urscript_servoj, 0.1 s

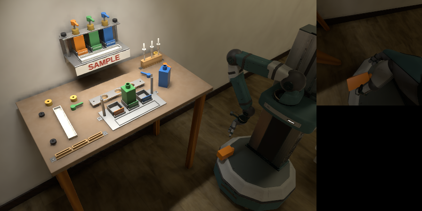R joints 84 86 131 -50 70, 120 -209 438, 56 8 -83, -70 -49 -52, 88, tips 15 -5 124, 21 98 125, 4 98 125. Torso joints 502. Base. Camera 1219 369 1720, -46 -58 -67, -79 61 2
servoj([1.4627, 1.4980, 2.2859, -0.8712, 1.2148])
rq_move(21)
set_thumb([0.015, -0.005, 0.124])
set_index([0.021, 0.098, 0.125])
set_middle([0.004, 0.098, 0.125])
set_torso([0.502])
set_base([0.000, 0.000, 0.0000])

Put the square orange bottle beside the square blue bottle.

servoj([1.4391, 1.5428, 2.3101, -1.0291, 1.1025])
set_middle([0.004, 0.099, 0.125])
set_base([0.000, 0.000, 0.0001])
